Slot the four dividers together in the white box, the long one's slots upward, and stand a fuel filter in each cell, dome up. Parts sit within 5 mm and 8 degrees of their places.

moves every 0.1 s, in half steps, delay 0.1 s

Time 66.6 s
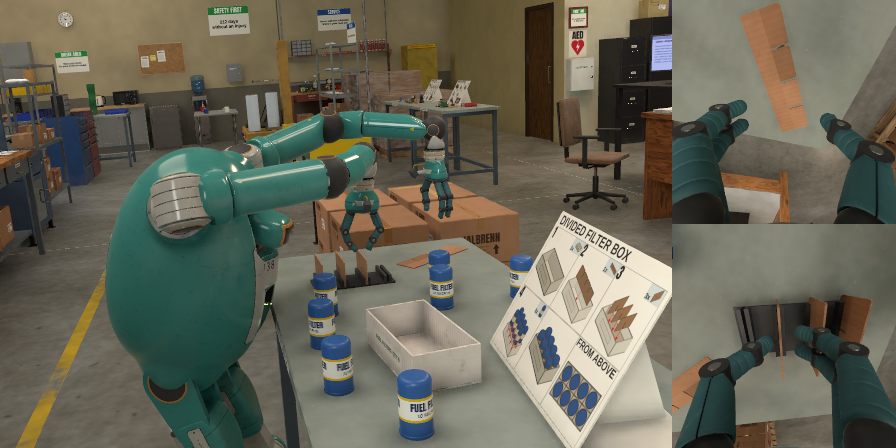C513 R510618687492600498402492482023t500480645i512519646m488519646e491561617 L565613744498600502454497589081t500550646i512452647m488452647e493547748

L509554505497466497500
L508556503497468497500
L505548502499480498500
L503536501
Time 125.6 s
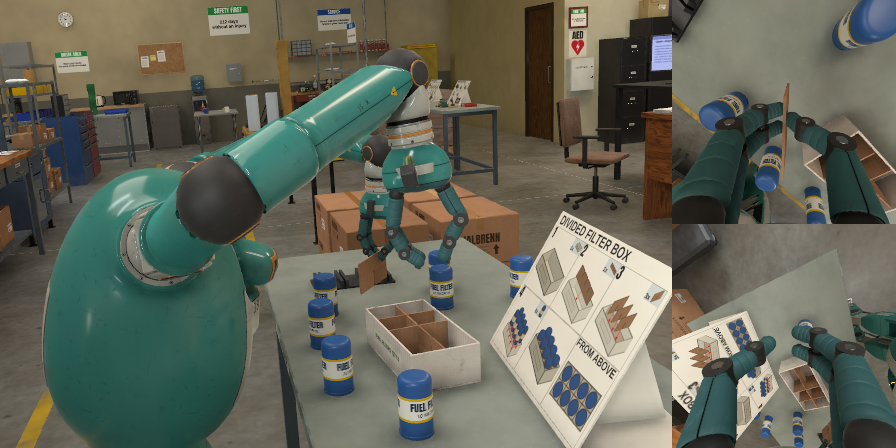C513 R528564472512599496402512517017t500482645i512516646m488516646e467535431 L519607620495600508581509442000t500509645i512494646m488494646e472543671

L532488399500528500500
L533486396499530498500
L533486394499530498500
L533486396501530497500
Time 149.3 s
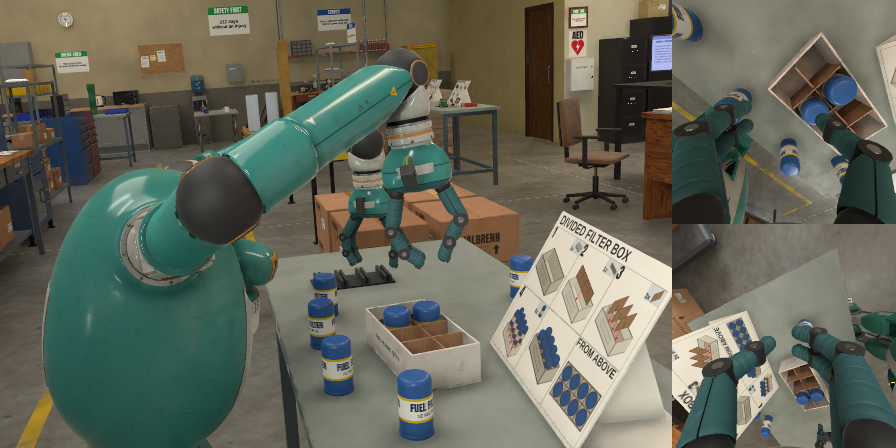C513 R528564472511599497402512517017t500482645i512516646m488516646e467535431 L512598587501600499585498447070t500544645i512457646m488457646e483538654

L449518589
L449520589
L451524589501498502500
L451522589
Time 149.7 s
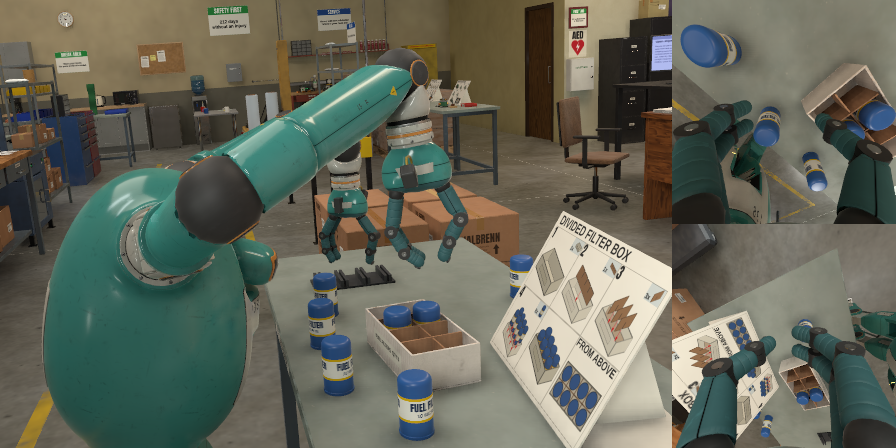C513 R528564472511599497402512517017t500482645i512516646m488516646e467535431 L500602607501600499585499448070t500544645i512457646m488457646e469539672

L450522587
L452524586501500502500
L457524577
L463524566
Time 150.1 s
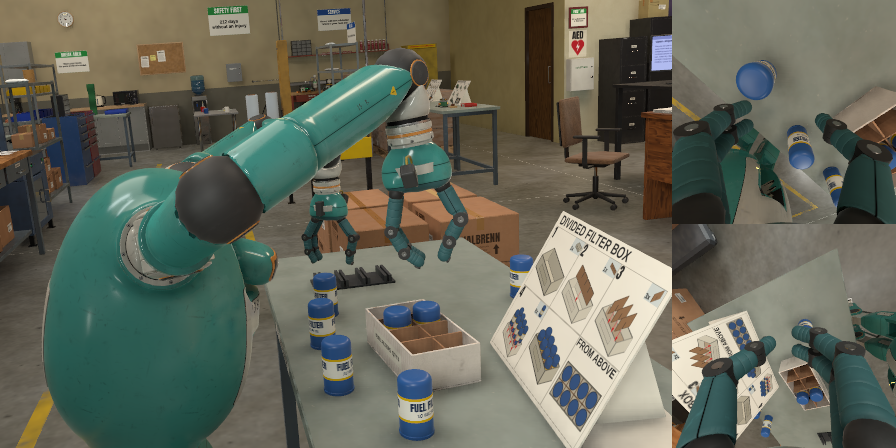C513 R528564472512599497402512517017t500482645i512516646m488516646e467535431 L490607625500600499586499449070t500544645i512457646m488457646e450541686

L477520543
L488516523
L495512509
L499508503
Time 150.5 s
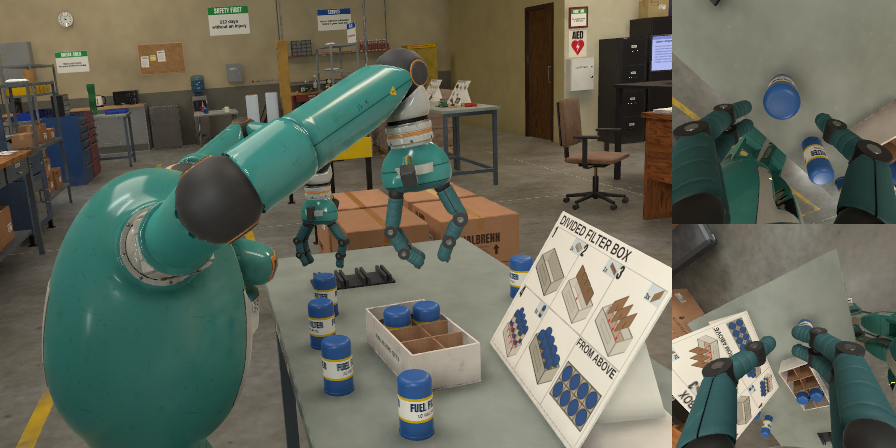C513 R528564472512599497402512517017t500482645i512516646m488516646e467535431 L485612634500600499586499449070t500544645i512457646m488457646e439543691

L500504500
hold
hold
L499512503e501496497
L500526504t500496500i500504500m500505500
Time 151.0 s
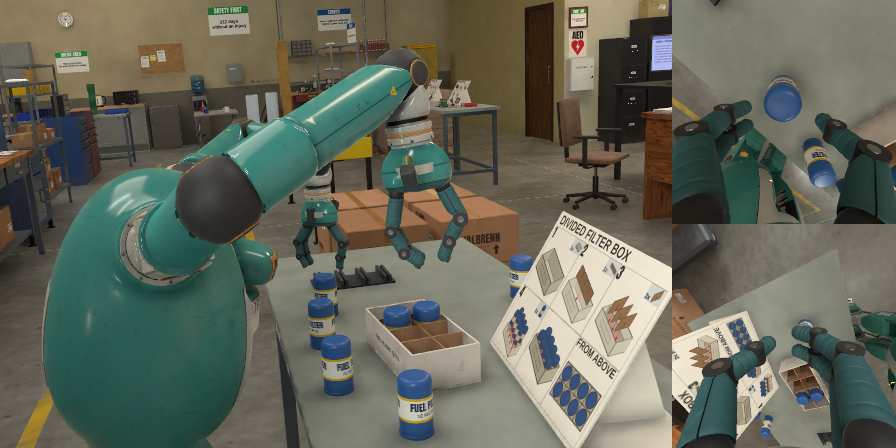C513 R528564472512599497402512517017t500482645i512516646m488516646e467535431 L485612634500600500586500448070t500544645i512457646m488457646e438543692

L500532504t500495500i500505500
L499534503503498501500t500495500i500505500m500505500
L500532500t500495500i500505500m500505500
L500528500500500500500t500495500i500505500m500505500
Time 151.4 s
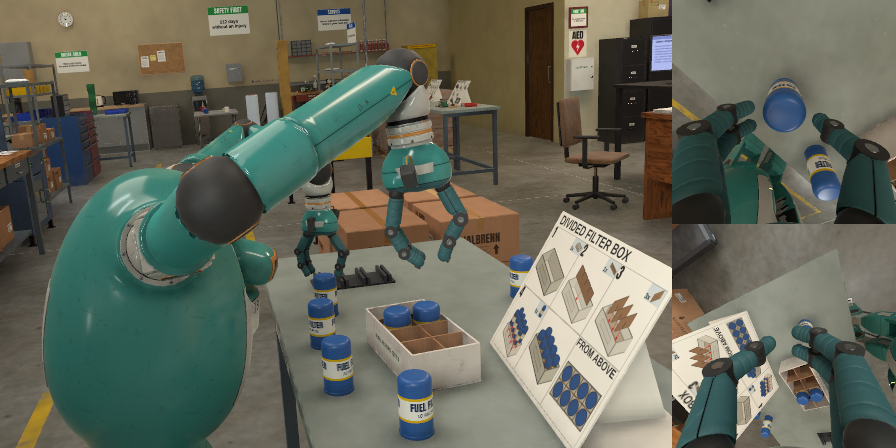C513 R528564473512599497402512517017t500482645i512516646m488516646e467535431 L485619635500600500586500449062t500540645i512461646m488461646e440544692

L500516500t500495500i500505500m500505500
Lt500495500i500505500m500505500
Lt500499500i500505500m500505500
Lt500501500i500505500m500505500
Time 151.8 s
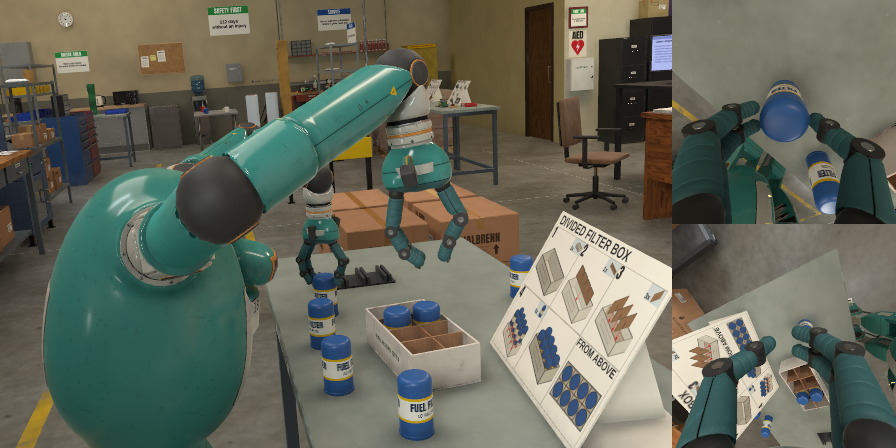C513 R528564472512599497402512517017t500482645i512516646m488516646e467535431 L485622635500600500586500449050t500535645i512467647m488467646e441546692

Li500505500m500499500
Lt500496500i500501500m500501500
Lt500489498i500505499m500505499
Lt500483497i500509498m500511498
L500498500t500483496i500512497m500513497
L501480497t500483496i500514497m500514497
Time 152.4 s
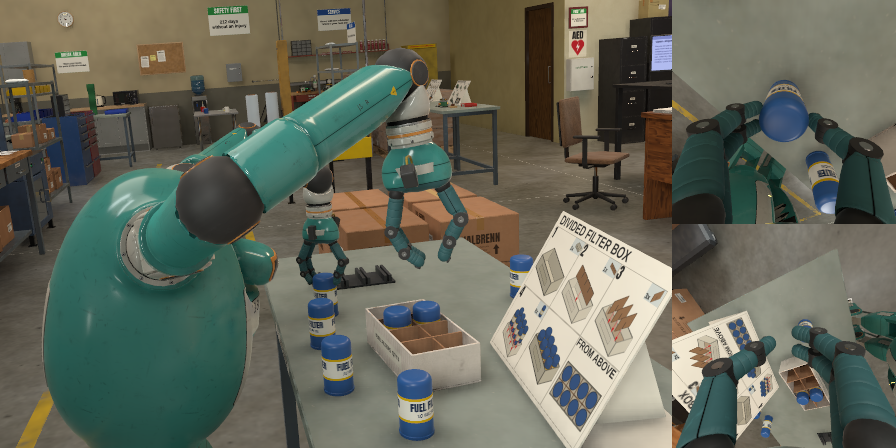C513 R528564472512599497402512517017t500482645i512516646m488516646e467535431 L485622634500600500586500449046t500533645i512469647m488469646e441546692

L508458492
L527442473500498500500
L547436453500496500500
L563442438500496500500
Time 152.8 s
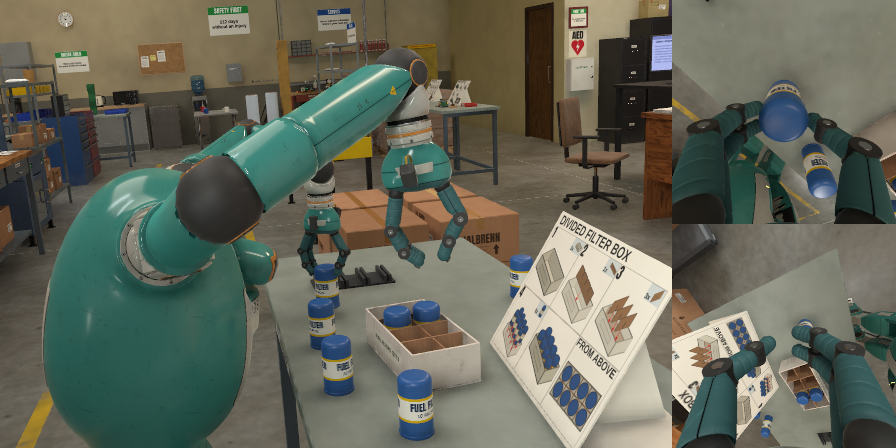C513 R528564473512599497402512517017t500482645i512516646m488516646e467535431 L487615632500600500586500450046t500533645i512470647m488469646e443544690

L571452432500496500500e587484449
L572458430500496500500e586484441
L571462428500496500500e580486437
L572464425499496498500
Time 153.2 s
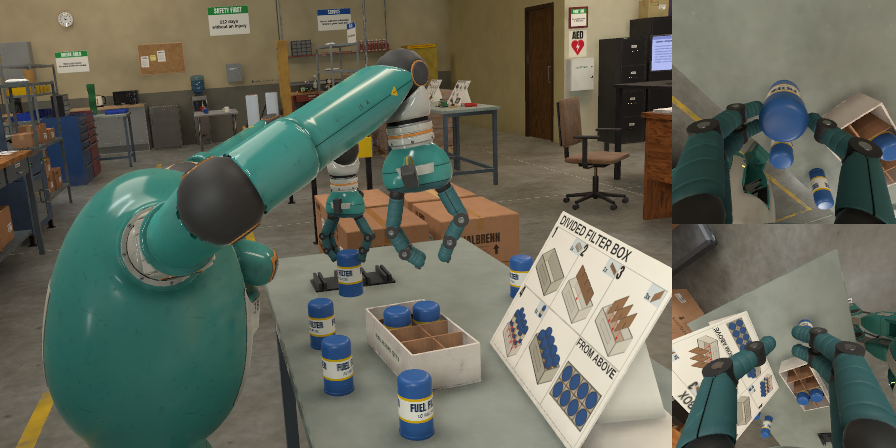C513 R528564472511599496402512517017t500482645i512516646m488516646e467535431 L502604618499600500588501452046t500533645i512470647m488469646e461541680

L573468427499496498500
L575466426499496498500
L573468427500496500500
L566472432
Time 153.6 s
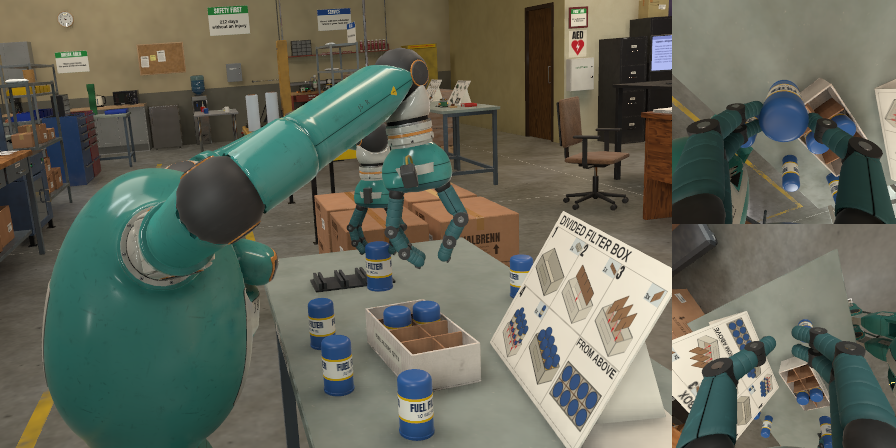C513 R528564472512599496402512517017t500482645i512516646m488516646e467535431 L518597602500600500589500455046t500533645i512470647m488469646e477539664

L560480441499498498500
L543490458
L526498475
L513502490
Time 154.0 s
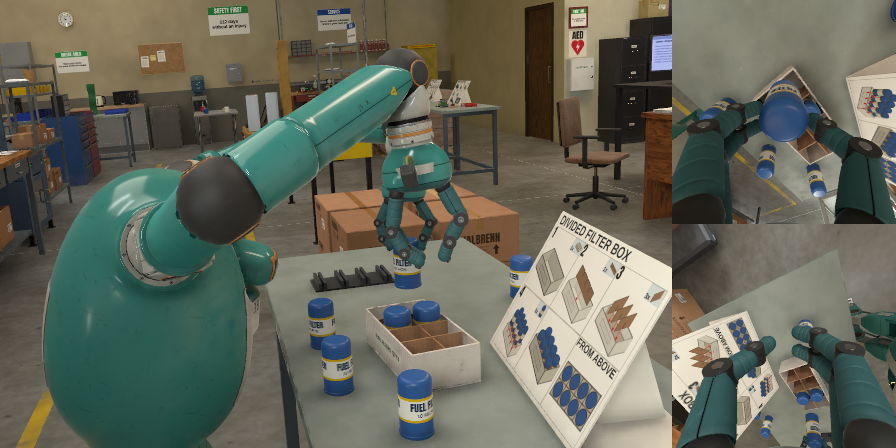C513 R528564472512599496402512517017t500482645i512516646m488516646e467535431 L531593589499600500590501456046t500533645i512470647m488469646e486538648

L503504497
L500504500
hold
hold
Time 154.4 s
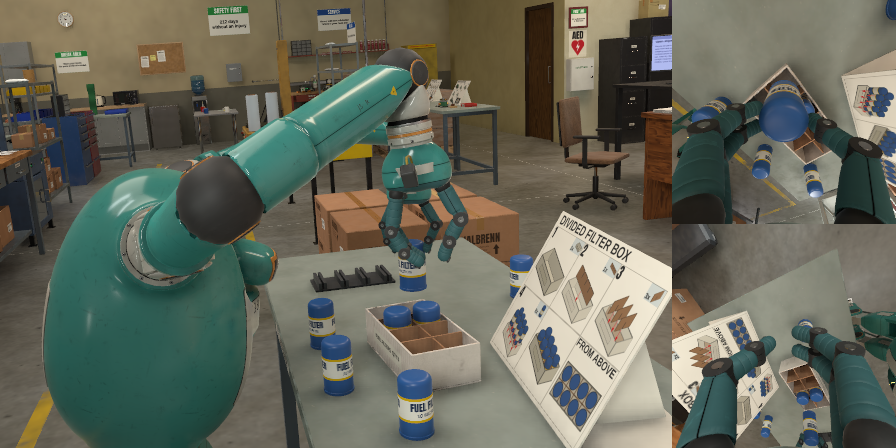C513 R528564472512599497402512517017t500482645i512516646m488516646e467535431 L532593588500600500590500456046t500533645i512470647m488469646e487539647

hold
L500516500
L503534501
L503544501
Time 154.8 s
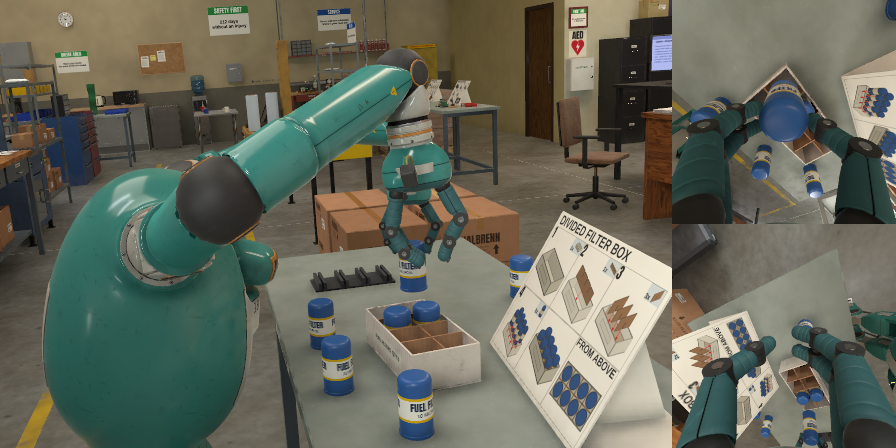C513 R528564472512599497402512517017t500482645i512516646m488516646e467535431 L532595588500600500590500456046t500533645i512470647m488469646e487539647

L502542499
L500538500
L500536500
L500542500
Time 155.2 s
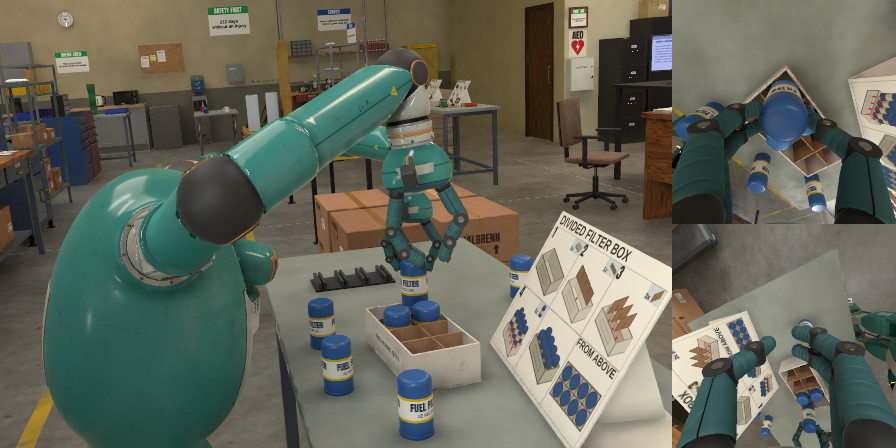C513 R528564472511599497402512517017t500482645i512516646m488516646e467535431 L533604588500600500590500456046t500533645i512470647m488469646e488544648

L499552498
L500556500e504522500
L500552500
L500540500
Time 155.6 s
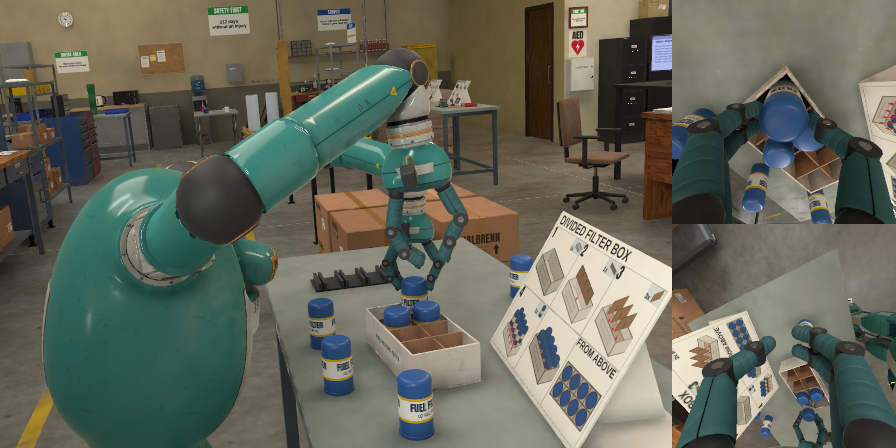C513 R528564472511599497402512517017t500482645i512516646m488516646e467535431 L533615588500600500590500456046t500533645i512470647m488469646e489549648

L498528501t500487497i500510498m500510498
L500514500t500496499i500504499m500503499
Lt500501500i500499500m500499500
Lt500502500i500498500m500498500
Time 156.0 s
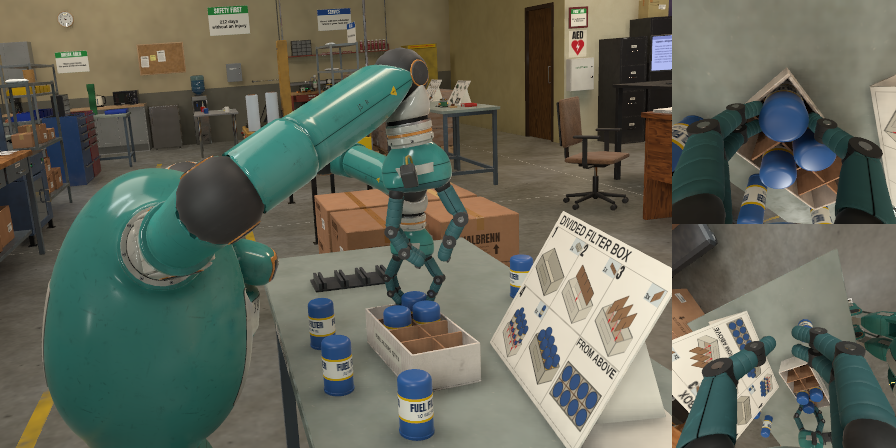C513 R528564472512599497402512517017t500482645i512516646m488516646e467535431 L533622588500600500590500456046t500533645i512469647m488469646e489552648

Lt500503500i500497500m500497500
Lt500504500i500496500m500496500
Lt500508500i500491500m500491500
Lt500506500
hold
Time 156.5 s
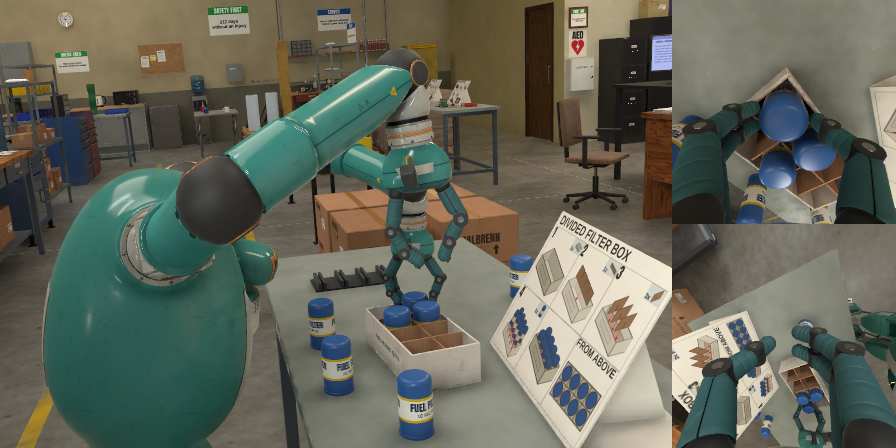C513 R528564472512599497402512517017t500482645i512516646m488516646e467535431 L533622588500600500590500456057t500539645i512464647m488464646e489552648

hold
hold
hold
L500482500
L498460501501498502500
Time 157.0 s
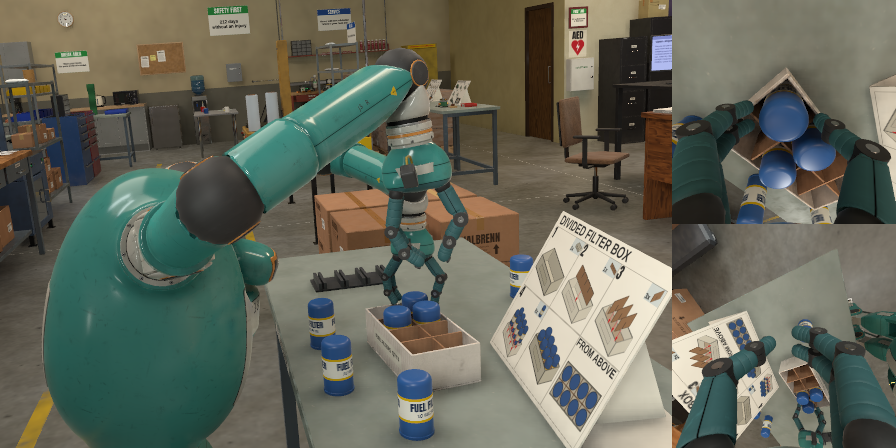C513 R528564472511599497402512517017t500482645i512516646m488516646e467535431 L533621588500600500590500456066t500542645i512459647m488459646e489552648

L496436500500488500500
L487422501500480500500t500502500i500498500m500498500
L468420501500474500500
L446434502501472502500t500502500i500498500
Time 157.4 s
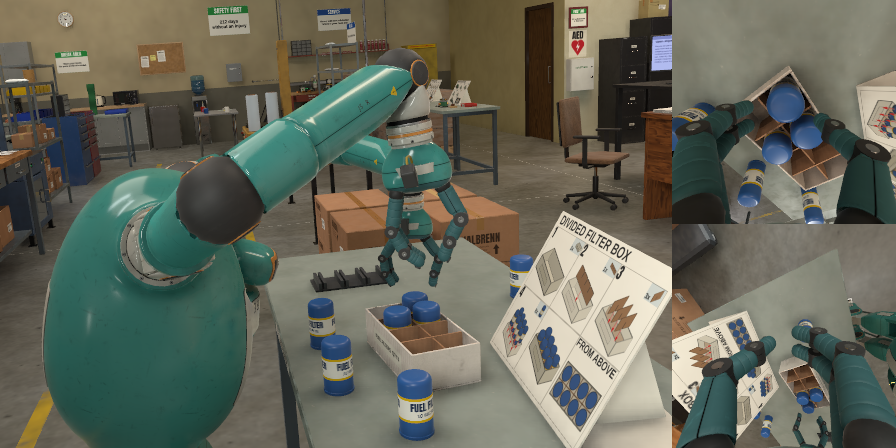C513 R528564472512599497402512517017t500482645i512516646m488516646e467535431 L531607588500600500594500466068t500543645i512458647m488458646e487543650

L423460503501468502500
L407486501501468502500
L400508502500468500500e473480533
L400524502501468502500e476486530
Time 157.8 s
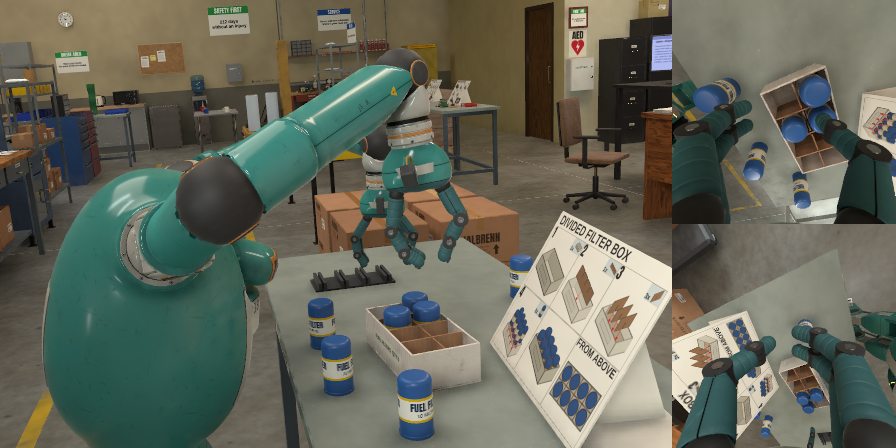C513 R528564472511599497402512517017t500482645i512516646m488516646e467535431 L516600588500600500599500486070t500544645i512457647m488457646e482538655

L403532503499468503500e481494526
L407534501499468503500
L416534502501474502500
L431530502501482502500
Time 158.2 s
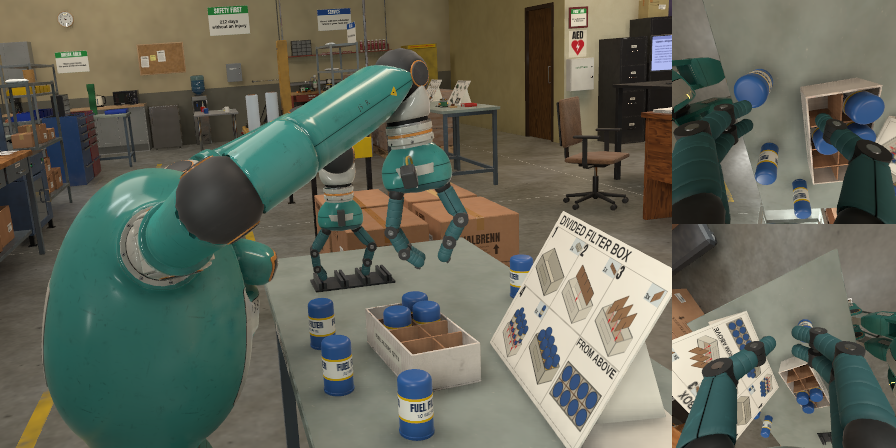C513 R528565472511599497402512517017t500482645i512516646m488516646e467535431 L495606589500600500600500510070t500544645i512457647m488457646e478536661

L455524502499490503500
L477518501
L491512500
L497508499500500500500
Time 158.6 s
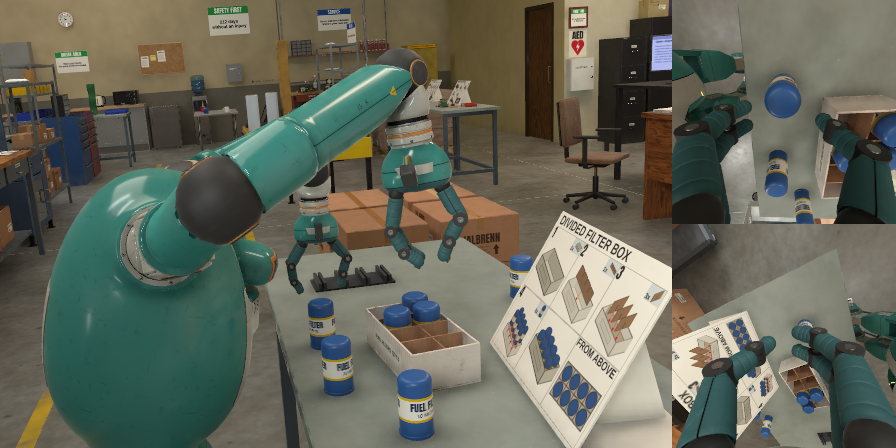C513 R528564472512599497402512517017t500482645i512516646m488516646e467535431 L484611589499600500598501518070t500544645i512457647m488457646e478538662

L500504500
hold
hold
L501512502
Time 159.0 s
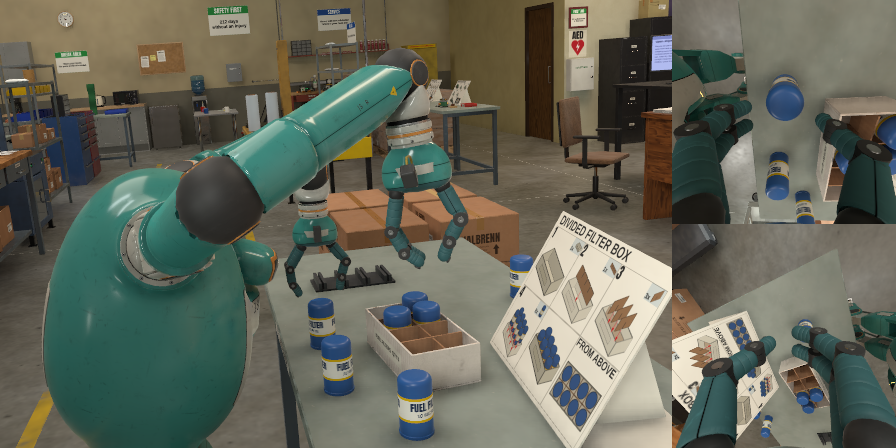C513 R528564472512599497402512517017t500482645i512516646m488516646e467535431 L484612589500600500598500518070t500544645i512457647m488457646e478538662

L501526506t500496500i500504500m500504500
L500534504t500495500i500505500m500505500
L501536502t500495500i500505500m500505500
L500532500502500499500t500495500i500505500m500505500
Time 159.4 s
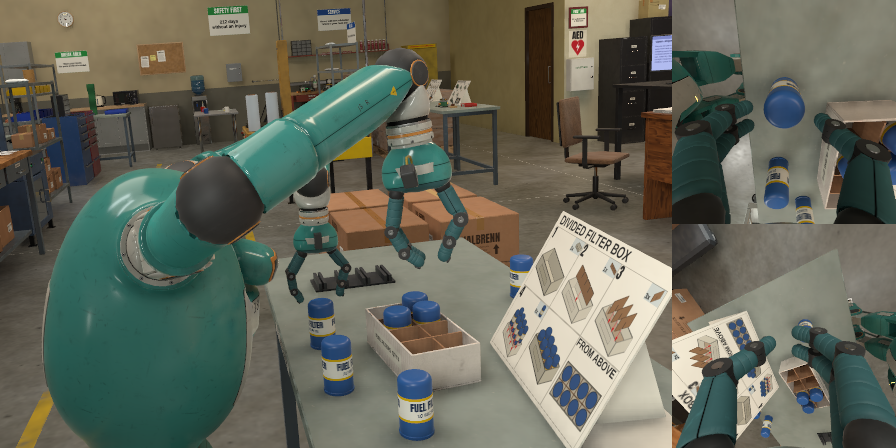C513 R528564472512599497402512517017t500482645i512516646m488516646e467535431 L484617590499600500598501518065t500542645i512459647m488459646e479541662

L498528501t500495500i500505500m500505500
L500516500t500495500i500505500m500505500
Lt500495500i500505500m500505500
Lt500495500i500505500m500505500
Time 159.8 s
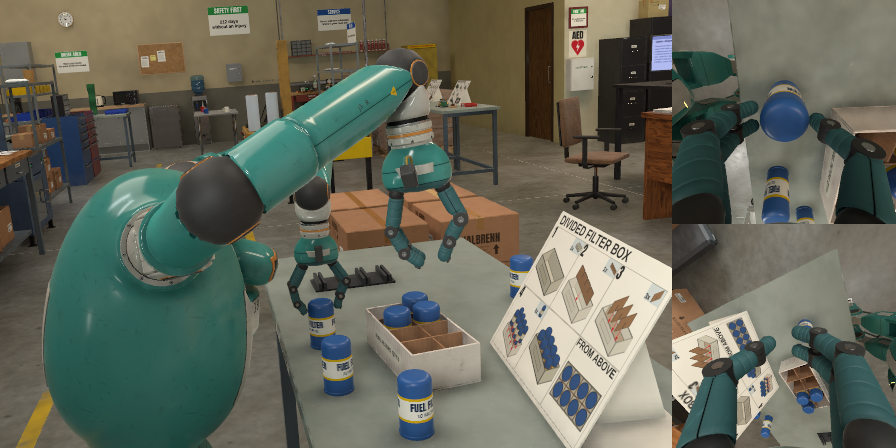C513 R528564472512599497402512517017t500482645i512516646m488516646e467535431 L484622590500600501598500518054t500536645i512465647m488465646e480545662

Lt500501500i500505500m500505500
Lt500501500i500505500m500500501
Lt500496500i500502500m500502500
Lt500487498i500505499m500506499
Lt500481495i500510497m500512497
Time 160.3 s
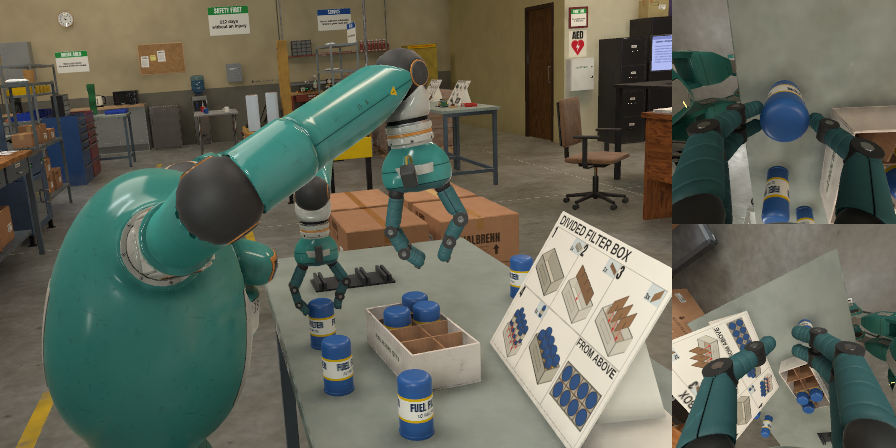C513 R528564472512599497402512517017t500482645i512516646m488516646e467535431 L484622590500600501598500518050t500536646i512469647m488468647e480545662

L500496500t500482495i500512497m500512497
L500478500500494500500t500482496i500514497m500514497e494478501
L502456499500486500500t500483496
L512440497500474500500
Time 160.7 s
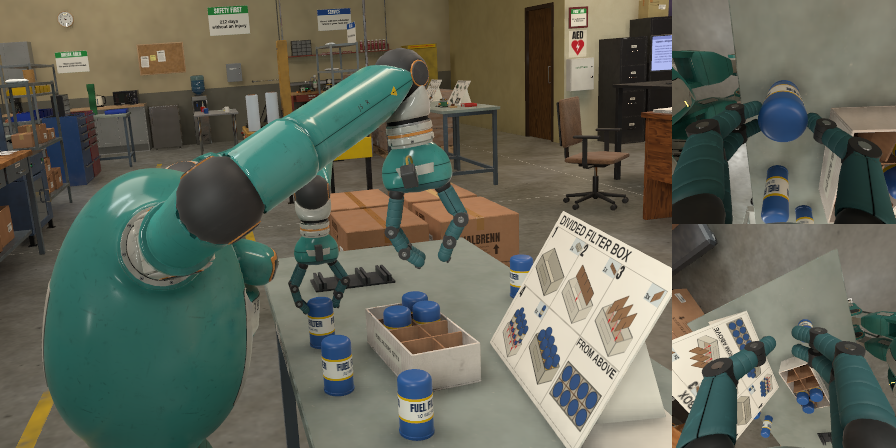C513 R528564472511599497402512517017t500482645i512516646m488516646e467535431 L484621590500600501598500520046t500532645i512469647m488468647e480543662

L523432497500466500500
L534432494500462500500
L544438492500460500500
L554450490500460500500
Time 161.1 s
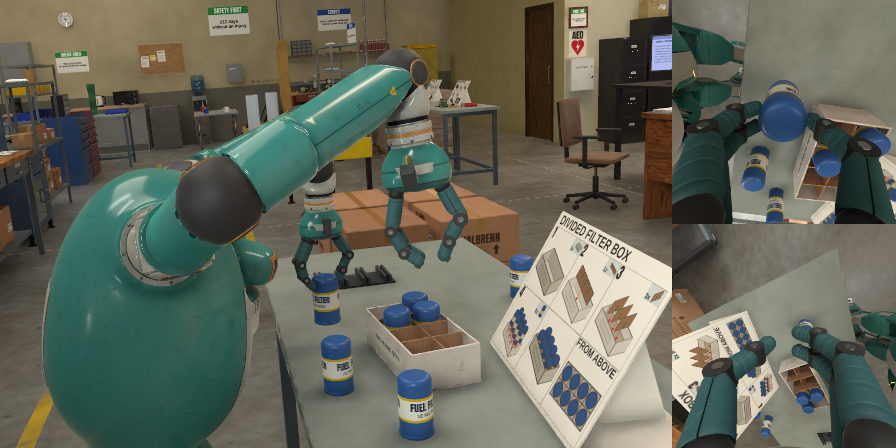C513 R528564472512599497402512517017t500482645i512516646m488516646e467535431 L489607589500600500591500542046t500532645i512469647m488468647e477535661

L562458488500460500500
L564464487500462500500
L566468487499462498500
L571472487499464498500
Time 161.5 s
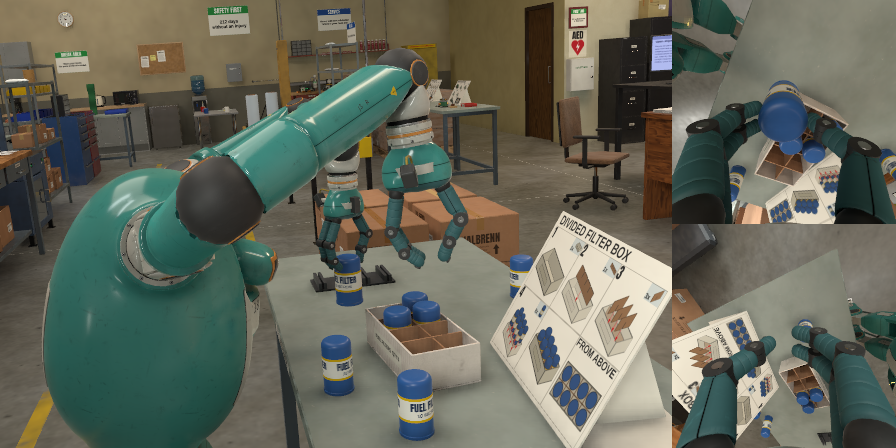C513 R528564472511599497402512517017t500482645i512516646m488516646e467535431 L501598587499600500574500567046t500532645i512469647m488468647e478531657

L567476488500468500500
L552484490500480500500
L536494493
L520502496
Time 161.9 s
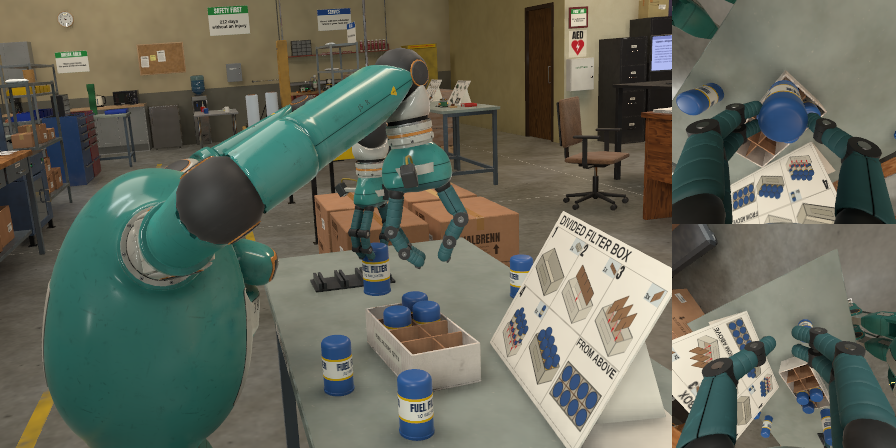C513 R528564472512599497402512517017t500482645i512516646m488516646e467535431 L516593584499600500557501582046t500532645i512469647m488468647e482531650

L506506498
L500504500499500498500
hold
hold
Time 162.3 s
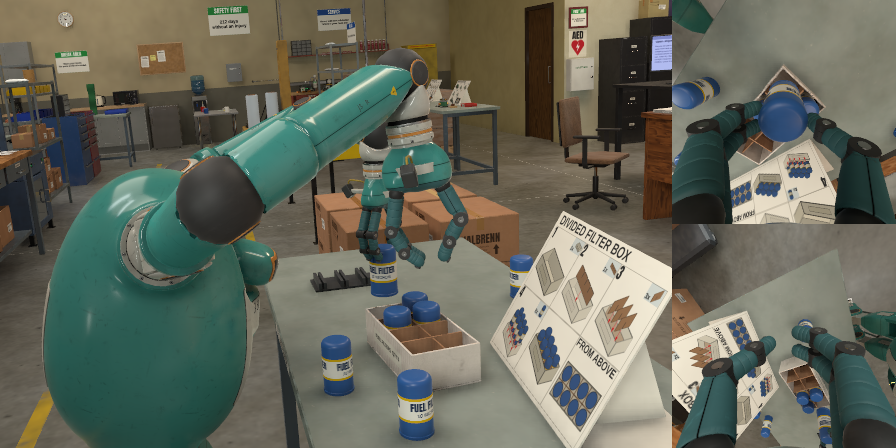C513 R528564472512599497402512517017t500482645i512516646m488516646e467535431 L518594584500600500557500582046t500532645i512469647m488468647e482531650

hold
L498516501e500500500
L498532501499500498500
L497542499
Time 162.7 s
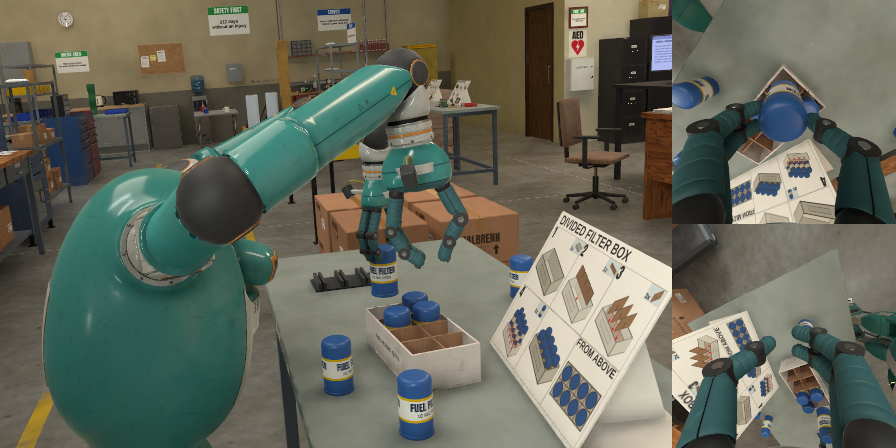C513 R528564472512599497402512517017t500482645i512516646m488516646e467535431 L517595584500600500557500582046t500532645i512469647m488468647e482531650

L500544500
L500540500
L500534500
L500540500
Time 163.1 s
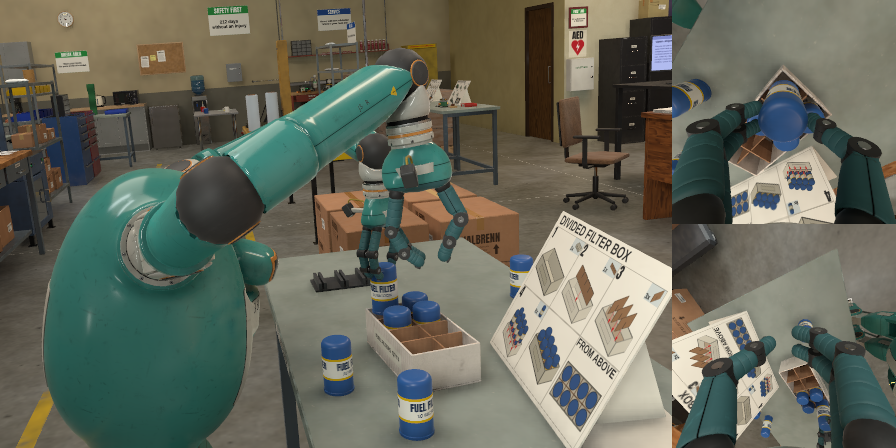C513 R528564472511599497402512517017t500482645i512516646m488516646e467535431 L517605584501600499557500582046t500532645i512469647m488468647e484536651

L500552500
L500556500
L500554500
L500540500
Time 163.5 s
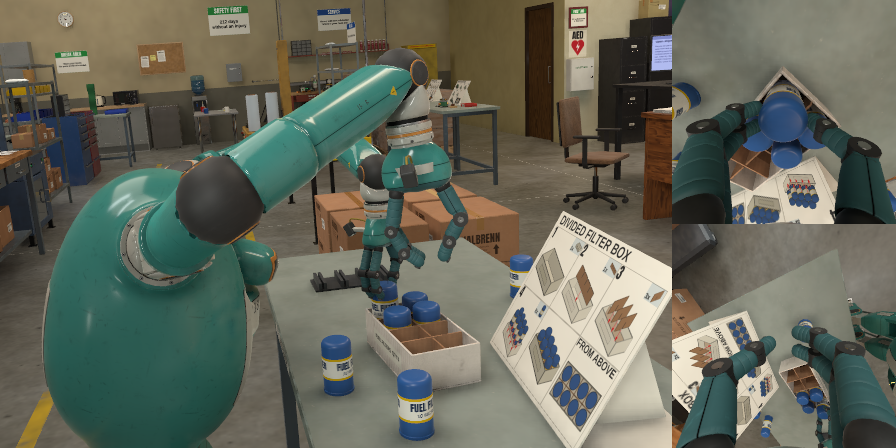C513 R528564472512599497402512517017t500482645i512516646m488516646e467535431 L517616584501600499557500582046t500532645i512469647m488468647e486542650

L498528501t500487497i500511498m500511498
Lt500496499i500504499m500504499
L500504500t500501500i500499500m500499500
Lt500502500i500498500m500498500
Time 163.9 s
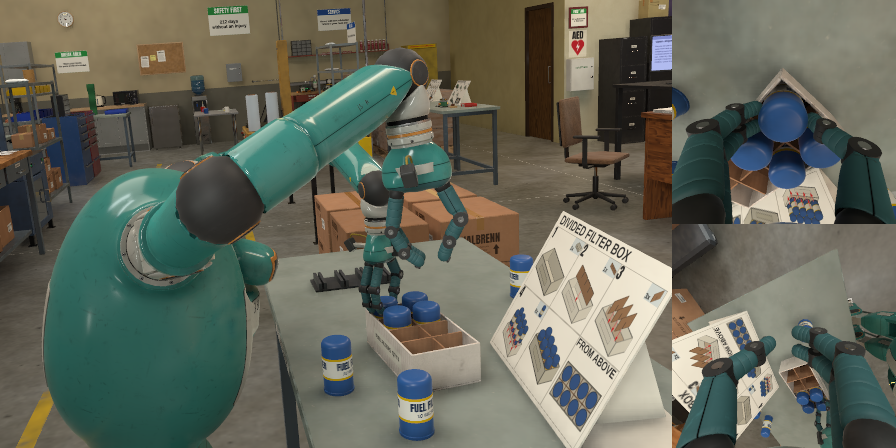C513 R528564472512599497402512517017t500482645i512516646m488516646e467535431 L517621584501600499557500582047t500533645i512469647m488468647e487544650

Lt500503500i500496500m500497500
Lt500504500i500496500m500496500
Lt500507500i500493500m500493500
Lt500505500
Lm500496500
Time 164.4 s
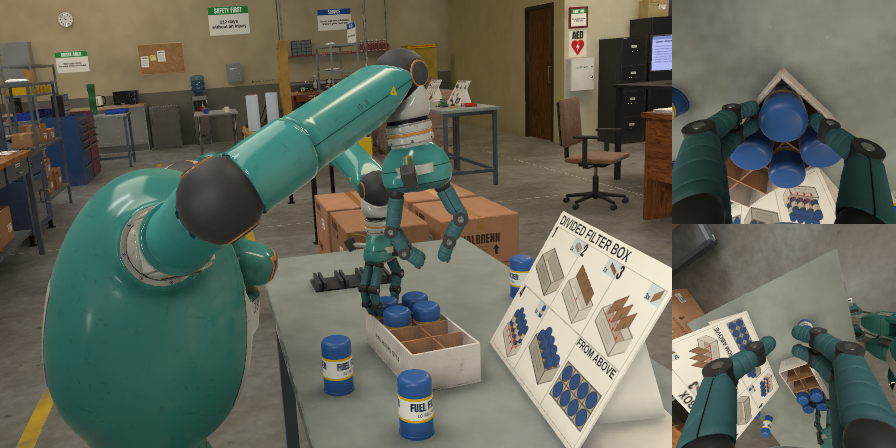C513 R528564472512599497402512517017t500482645i512516646m488516646e467535431 L517621584501600499557500582059t500539645i512463647m488462647e487544650

hold
hold
hold
L500482500
L500462500
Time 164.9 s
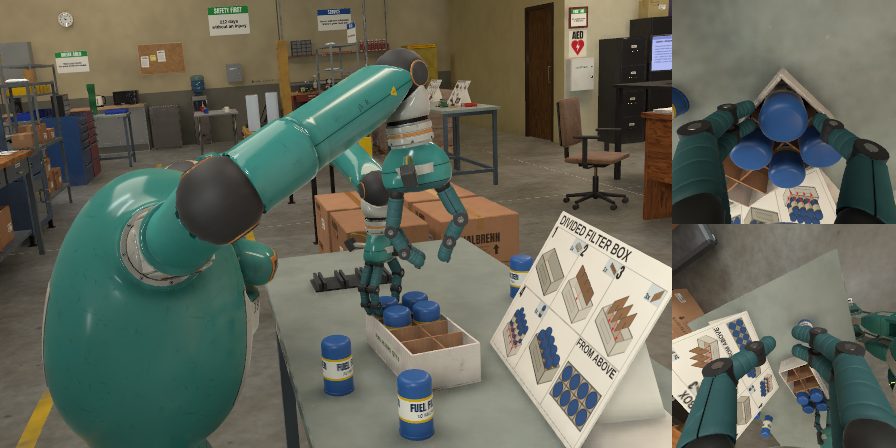C513 R528564472511599497402512517017t500482645i512516646m488516646e467535431 L517621584501600499557500582063t500541645i512460647m488460647e487544650

L499440498
L500430500
L500438500
L500456500
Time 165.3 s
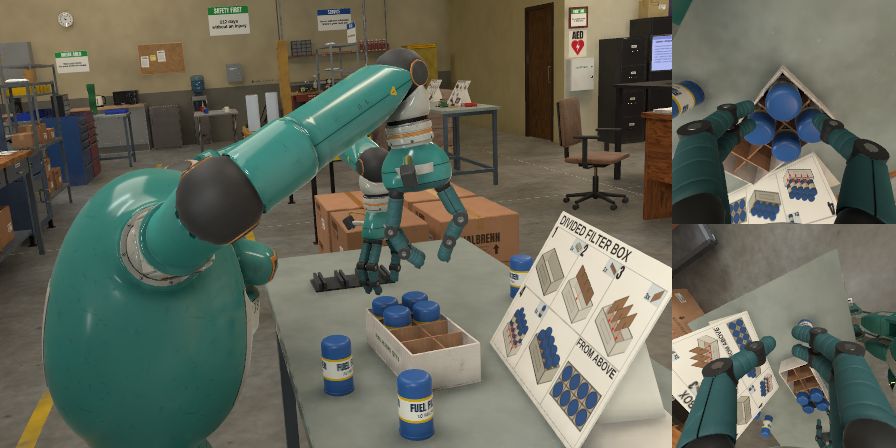C513 R528564472512599497402512517017t500482645i512516646m488516646e467535431 L517608584501600499557500582063t500541645i512460647m488460647e485538651

L500478500
L500492500
hold
hold
B500501497
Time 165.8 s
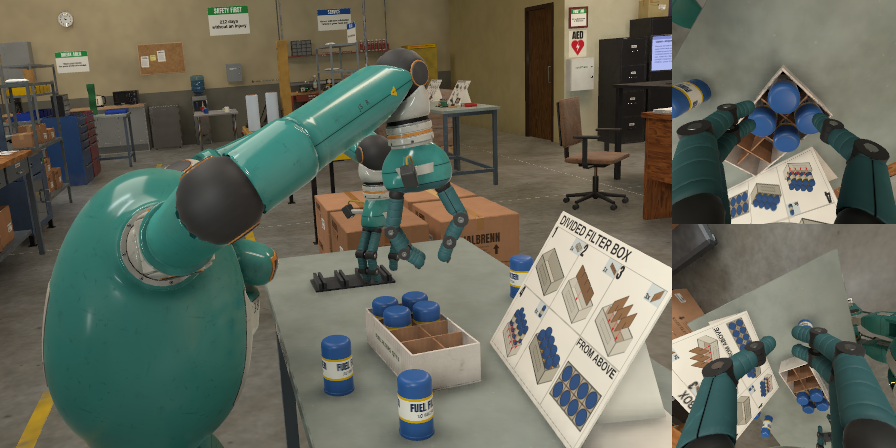C513 R528564472511599497402512517017t500482645i512516646m488516646e467535431 L517604584501600499557500582063t500541645i512460647m488460647e484536651

B501504487
B503508474
B504511461
B505514449
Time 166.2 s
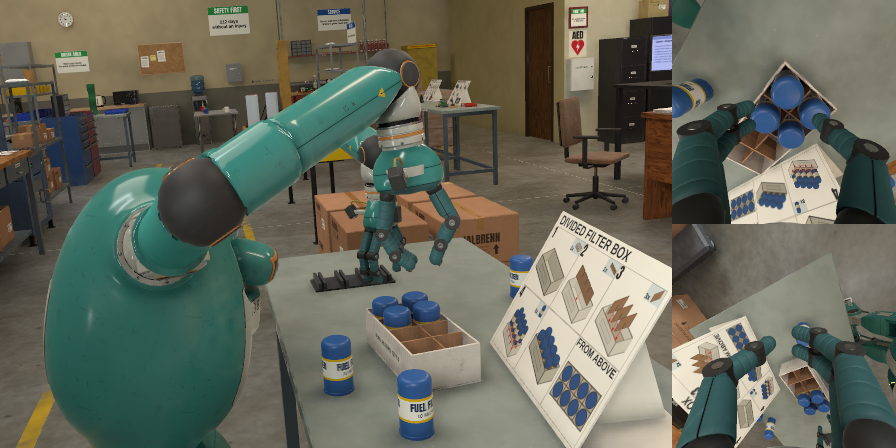C513 R522564468511599496404512524017t500482645i512516646m488516646e459535431 L519604580501600499563500578063t500541645i512460647m488460647e491535649

B506517439
B507520431
B508521427
B509521425
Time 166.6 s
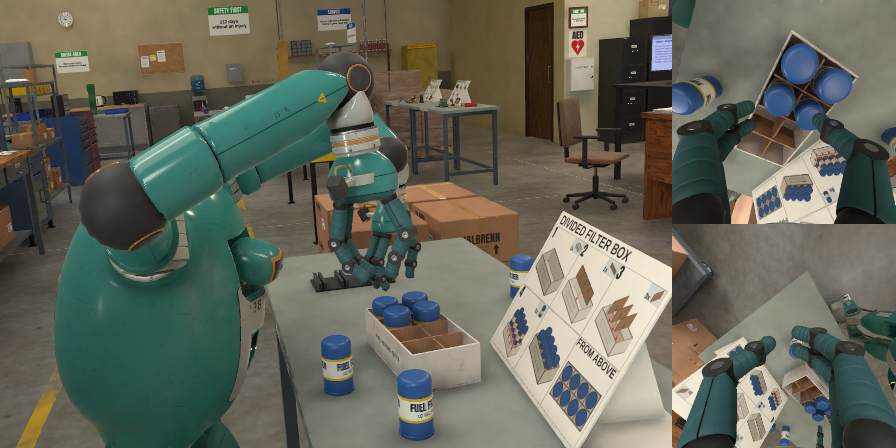C513 R507564458511599494409512540017t500482645i512516646m488516646e441535432 L523604569501600499575500566063t500541645i512460647m488460647e504536643

B508520426
B508520429
B507518436
B506516443
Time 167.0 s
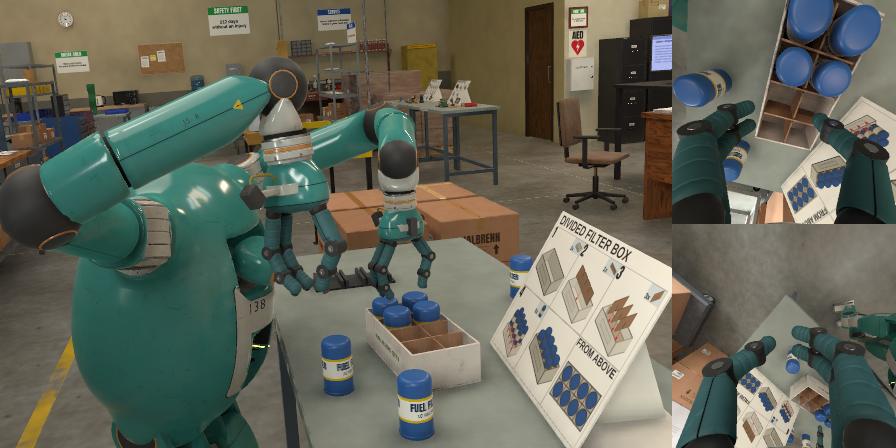C513 R483564450509599492421512560017t500482645i512516646m488516646e410535441 L526604553500600499589500546063t500541645i512460647m488460647e527536628

B504513454
B503509467
B502505480
hold
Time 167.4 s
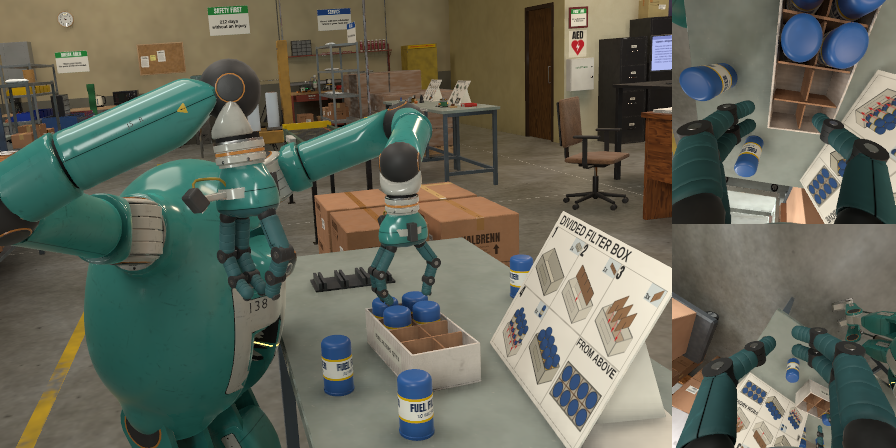C513 R472564448508599491428512569017t500482645i512516646m488516646e399535447 L525604546500600499593500536063t500541645i512460647m488460647e535536620

hold
hold
hold
hold
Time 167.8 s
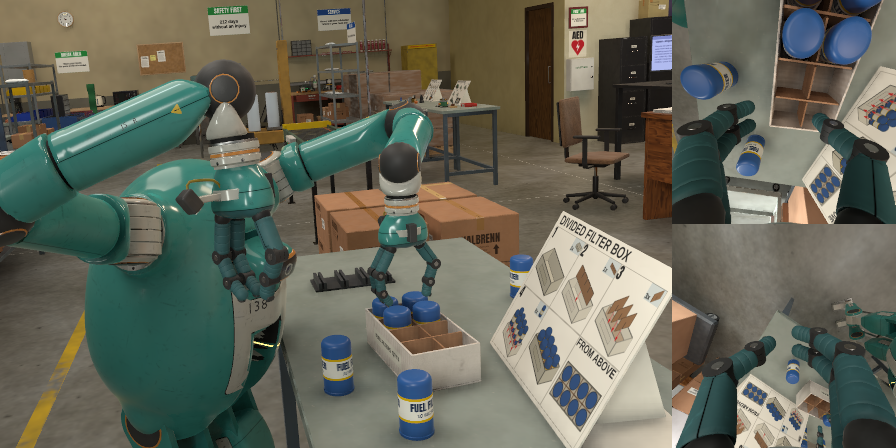C513 R472564448508599491428512569017t500482645i512516646m488516646e399535447 L525604546500600499593500536063t500541645i512460647m488460647e535536620

L513502516500508500500t500504500i500496500m500496500
L528502534500516500500
L544502555500524500500m500497500
L554504570500532500500
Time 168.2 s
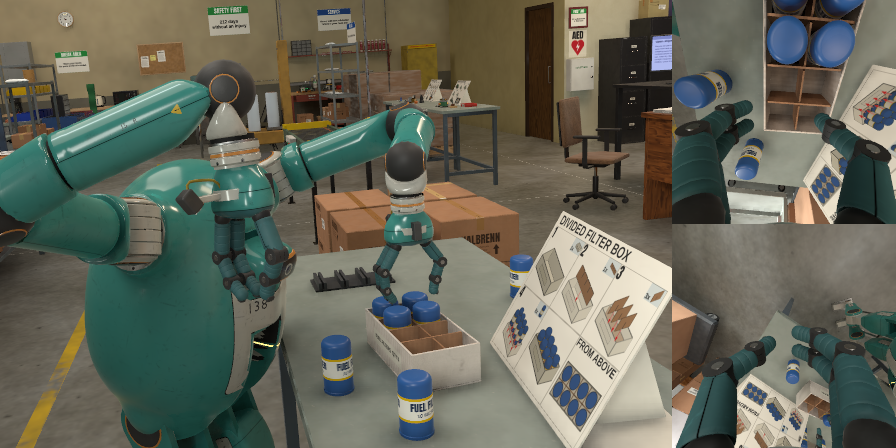C513 R472564448508599491428512569017t500482645i512516646m488516646e399535447 L529604551500600499596500528069t500544645i512457647m488457647e536536624

L560506579500536500500
L563504580500536500500
L562504578502536499500
L562504578502538499500
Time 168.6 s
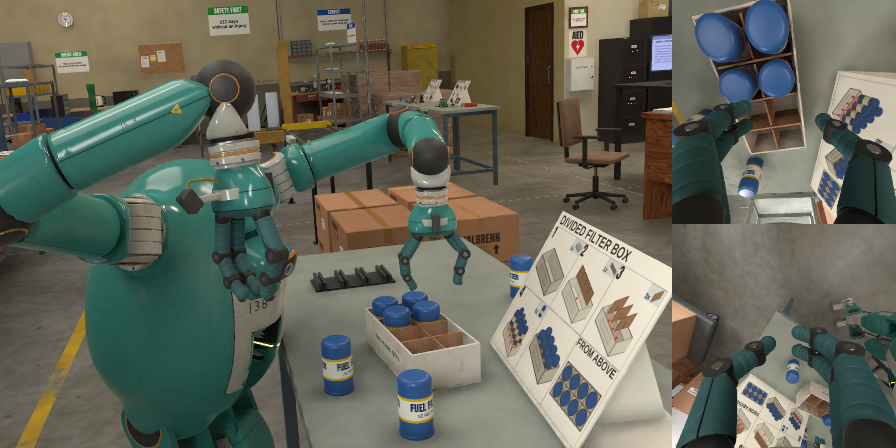C513 R472564448508599491428512569017t500482645i512516646m488516646e399535447 L542605568500600498600500502070t500544645i512457647m488457647e536539641

L562504578502538499500
L563504580500536500500e484504559
L563504580500536500500
L562504578499538498500
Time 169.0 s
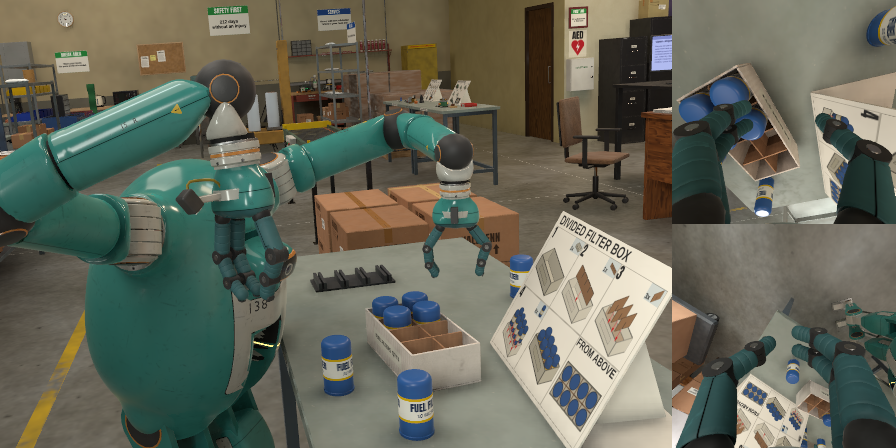C513 R472564448508599491428512569017t500482645i512516646m488516646e399535447 L556606585499600499597501475070t500544645i512457647m488457647e533541655

L564504577501538497500
L565504579502538499500
L562504578502536499500
L562504578500536500500
